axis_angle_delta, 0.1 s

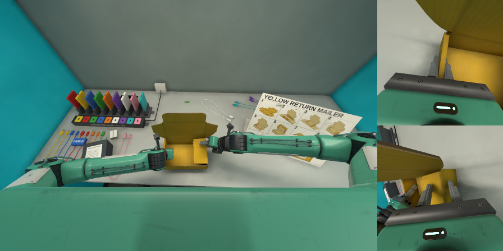R 457 -90 77, 36 55 -76, 2 -81 -58, 40. L 447 132 24, 57 1 -82, 1 -100 0, 9. Base. Head 0 55. Camera 125 0 733, 57 0 -82, 0 -100 0

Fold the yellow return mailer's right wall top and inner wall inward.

right position: -0.1 0.3 -1.0; rotation: -0.96 -0.25 -0.15 9.9; gripper: 4.0
left position: 0.1 -0.1 -0.4; rotation: -0.11 -0.98 0.14 1.9; gripper: 0.8
base: 0.0 0.0 0.0
